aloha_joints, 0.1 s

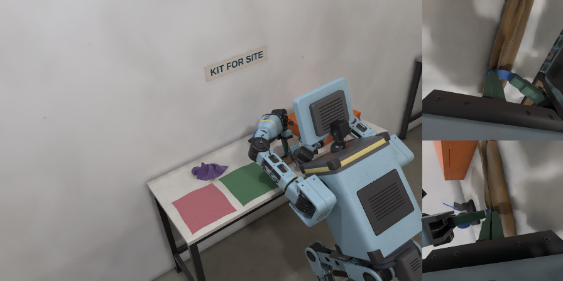R joints 156 -6 -100 115 -106 108 34, 457 25 51, 76 -29 -58, -61 0 -79, 1. L joints 145 9 -96 72 -57 102 -26, 515 19 50, -32 4 -95, -95 1 32, 0. Torso joints 217. Base. Camera -668 1016 1213, 75 -34 -56, -49 -86 -13
[2.535, 0.150, -1.674, 1.263, -0.995, 1.783, -0.452, 0.00, 2.719, -0.103, -1.752, 2.006, -1.849, 1.888, 0.598, 0.01, 0.217, 0.000, 0.000, 0.000]

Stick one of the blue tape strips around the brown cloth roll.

[2.527, 0.157, -1.677, 1.282, -1.001, 1.771, -0.445, 0.00, 2.716, -0.106, -1.754, 2.008, -1.850, 1.888, 0.604, 0.00, 0.217, 0.000, 0.000, 0.000]
